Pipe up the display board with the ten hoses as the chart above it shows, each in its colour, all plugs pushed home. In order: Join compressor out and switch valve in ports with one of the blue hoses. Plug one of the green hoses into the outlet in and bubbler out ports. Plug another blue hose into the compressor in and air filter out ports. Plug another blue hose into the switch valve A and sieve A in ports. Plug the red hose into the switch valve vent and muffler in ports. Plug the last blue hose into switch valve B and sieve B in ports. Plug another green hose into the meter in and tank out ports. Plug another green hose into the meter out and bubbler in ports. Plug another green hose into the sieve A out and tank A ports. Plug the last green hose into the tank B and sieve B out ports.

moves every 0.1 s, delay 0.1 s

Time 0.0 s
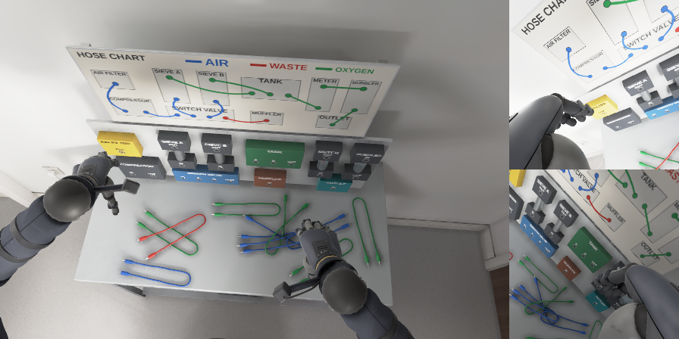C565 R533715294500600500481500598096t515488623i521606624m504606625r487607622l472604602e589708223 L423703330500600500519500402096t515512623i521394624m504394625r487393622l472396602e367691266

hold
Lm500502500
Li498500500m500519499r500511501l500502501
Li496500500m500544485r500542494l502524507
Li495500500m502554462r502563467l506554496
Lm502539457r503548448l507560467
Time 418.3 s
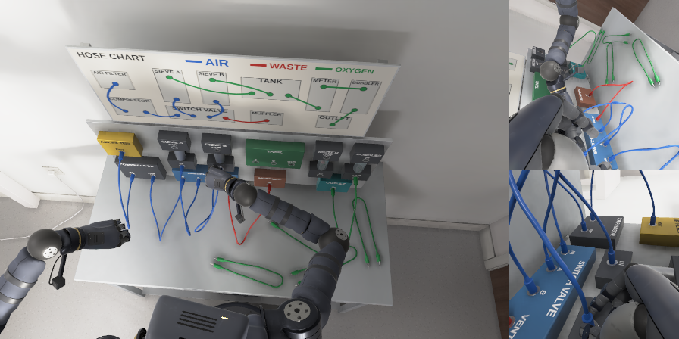C565 R471809387502568574400501502003t516533624i517555626m507545563r490543556l478542551e565791320 L404771320500590543400500499018t515477625i515430625m506457574r490459566l479461560e338750240

Rt500498500i499502500
Rt500497499i500503499
Rt500493500i499510499m500500502r500499502l500499501
Rt500491500i499513499m500498506r500500504l501498505
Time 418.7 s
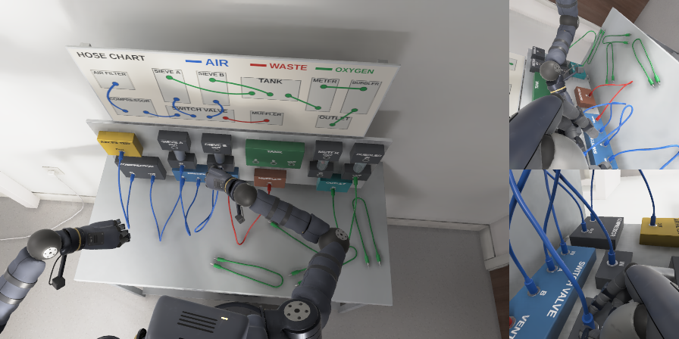C565 R471810386502568574400501502008t515529624i516559625m507545563r490543556l478542551e565791320 L404771319500590543400500499018t515477625i515429625m506457574r490459566l479461560e338750240

Rt500495500i499509500m500499504r500499504l500499504
Rt500499500m499499506r500497504l501498503
Rm499500506r500497504l501499504
Rm500500502r500499505l501499504
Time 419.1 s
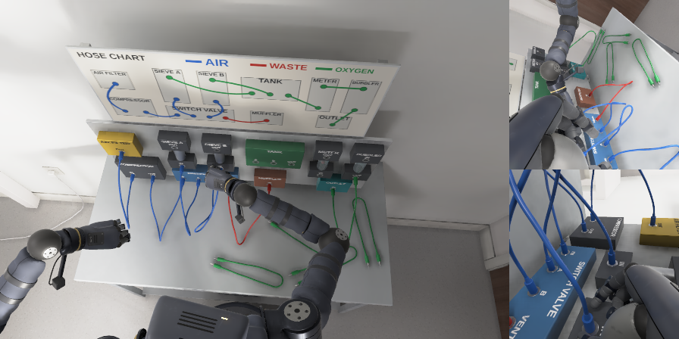C565 R471810386502568574400501502019t515523624i515570625m507544568r490541561l478540555e565791320 L404771319500590543400500499018t515477625i515429625m506457574r490459566l479461560e338750240

Rm500500502l500501503
R500498499m500500502l500500501
R500495498l500500501
R500490496m500500502
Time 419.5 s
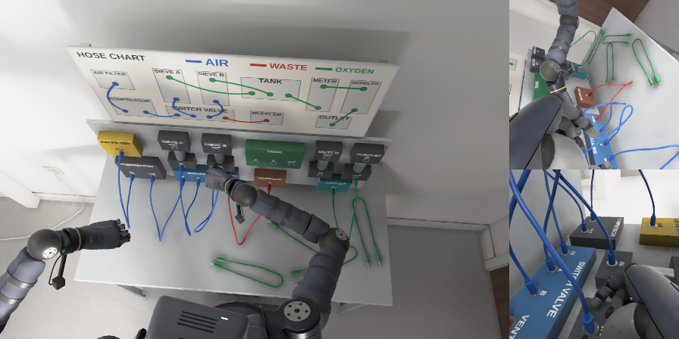C565 R471809386502568574400501502019t515523624i515570625m506543573r490540566l479539559e565790320 L404771319500590543400500499018t515477625i515429625m506457574r490459566l479461560e338750240

R500485493
R502479489
R504473485
R510469480499499500500
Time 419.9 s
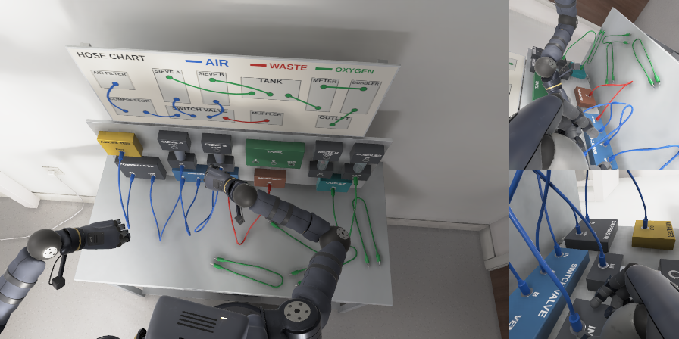C565 R472802382502568574400501502019t515523624i515570625m506543574r490540566l479539560e566788321 L404771319500590543400500499018t515477625i515429625m506457574r490459566l479461560e338750240

R518468476497497500500
R527470471494495500500
R535473467491492500500
R541475465489490500500
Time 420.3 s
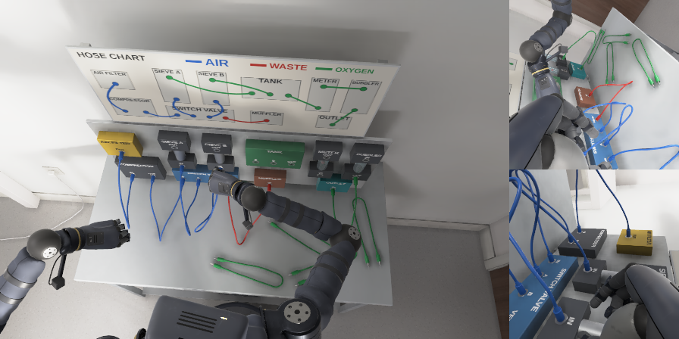C565 R480789371498572570400501496019t515523624i515570625m506543574r490540566l479539560e578779318 L404771319500590543400500499018t515477625i515429625m506457574r490459566l479461560e338750240

R545477463488489499500
R546477462487488498500
R546477462487487498500
R543479465488488498500
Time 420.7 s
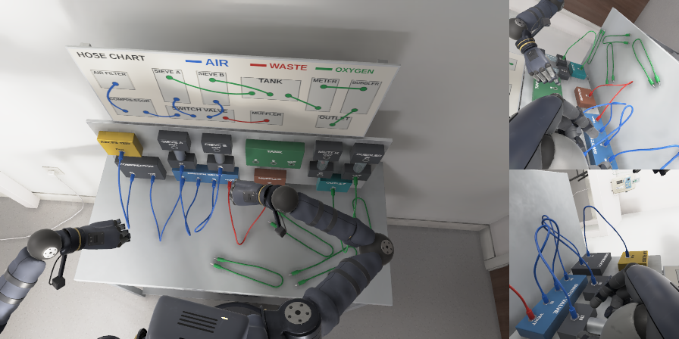C565 R497780357490581558402500482019t515523624i515570625m506543574r490540566l479539560e592769309 L404771319500590543400500499018t515477625i515429625m506457574r490459566l479461560e338750240

R538482469489490497500
R530486476491492497500
R520490484493494498500
R511494491
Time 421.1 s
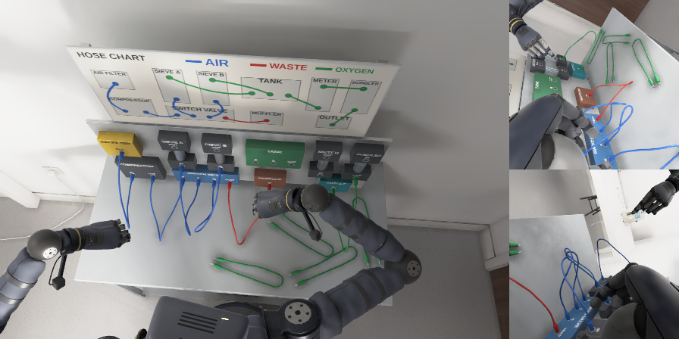C565 R514772342485589542406500466019t515523624i515570625m506543574r490540566l479539560e604758294 L404771319500590543400500499018t515477625i515429625m506457574r490459566l479461560e338750240

R505498497498499500500
hold
hold
R501507501501498500500t500503500i500497500
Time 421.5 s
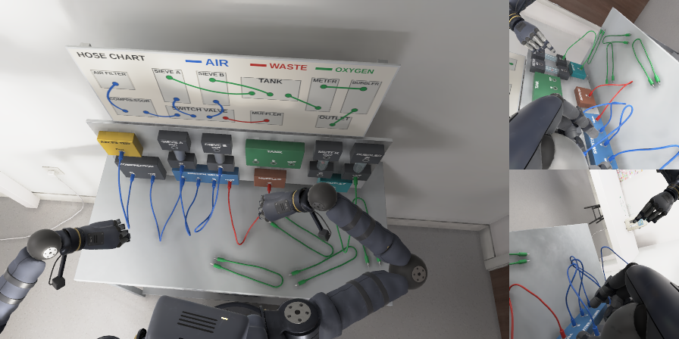C565 R516771340484590540407500464019t515523624i515570625m506543574r490540566l479539560e605757293 L404771319500590543400500499018t515477625i515429625m506457574r490459566l479461560e338750240

R502516503502496500500i501496500
R504528504503494501500t501513498i502487497m500501498r500500498l500500498
R506538506504491502500t500501500i500497500m500501500r500500501l501500500
R508549508505488503500t501510497i501490497m500500499r500500499l500500499
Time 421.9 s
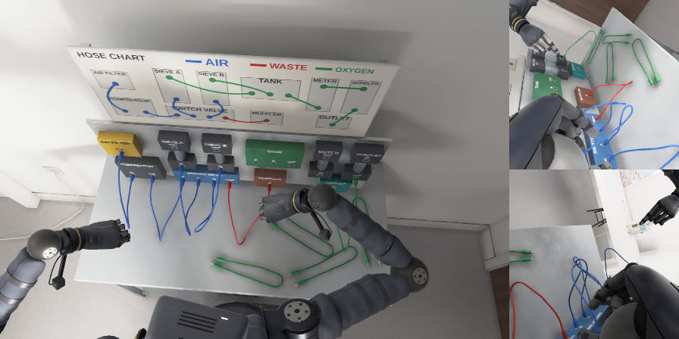C565 R516778341482589541409500459011t515529623i516564625m506543574r490540565l479539559e606757290 L404771319500590543400500499018t515477625i515430625m506457574r490459566l479461560e338750240

R509556509506487503500t499495501i499506501m500500501r500500501l500500501
R509559509506486504500m500500501
R509559509506486504500t499493502e498513499
R508559510506486504500
